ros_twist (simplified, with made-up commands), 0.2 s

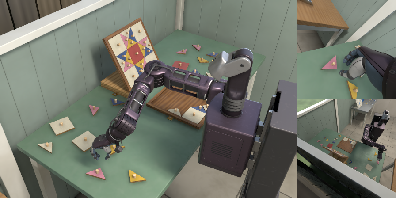R 474 131 85, -1 0 -100, 97 26 -1, 22, tips 12 22 104, 20 57 105, 5 57 105, -9 33 55, -18 33 50. Base. Camera -9 779 1011, 32 -71 -63, -91 -41 1

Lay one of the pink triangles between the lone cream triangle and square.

twist: {linear: {x: 0.043, y: 0.082, z: -0.102}, angular: {x: 0.01, y: -0.03, z: -0.29}}
gripper: {position: 0.022}
thumb: {thumb_x: 0.000, thumb_y: 0.000, thumb_z: 0.000}
index: {index_x: 0.000, index_y: 0.000, index_z: 0.000}
middle: {middle_x: 0.000, middle_y: 0.000, middle_z: 0.000}
ring: {ring_x: 0.000, ring_y: 0.000, ring_z: 0.000}
little: {little_x: 0.000, little_y: 0.000, little_z: 0.000}
cmd_vel: {linear: {x: 0.000, y: 0.000}, angular: {z: 0.00}}
